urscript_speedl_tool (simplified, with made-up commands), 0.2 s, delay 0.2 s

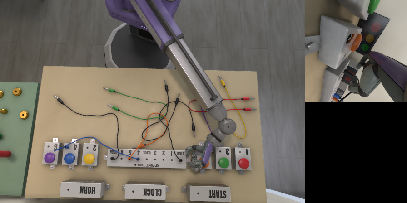R 146 1044 -17, -94 30 -15, 16 2 -99, 7, tips 17 28 104, 18 67 105, 7 34 80, -9 29 73, -18 30 64. Base. Camera 1120, 0 97 23, 100 0 0

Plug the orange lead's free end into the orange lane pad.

speedl(in_tool([0.000, 0.000, -0.002, 0.00, 0.00, 0.00]), a=5)
rq_move(235)
set_thumb([0.000, 0.000, 0.000])
set_index([0.000, 0.000, 0.000])
set_middle([0.000, 0.000, 0.000])
set_ring([0.000, 0.000, 0.000])
set_little([-0.004, 0.003, 0.005])
set_base([0.000, 0.000, 0.00])
